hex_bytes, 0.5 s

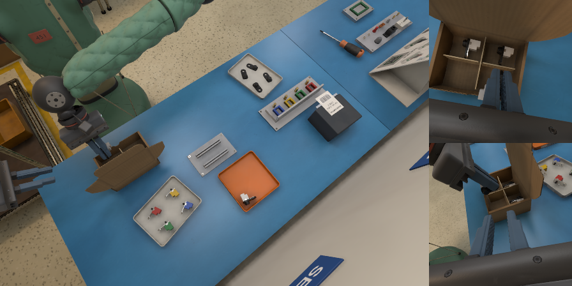R -420 639 151, 77 50 40, 47 0 -88, 20. L -303 686 229, 31 85 -43, -81 0 -59, 5. Base. Camera 1692, 3 93 36, 100 -3 0

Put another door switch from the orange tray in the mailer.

7FA8027FA800800800D0C6FD813A27800800800FFF800800800
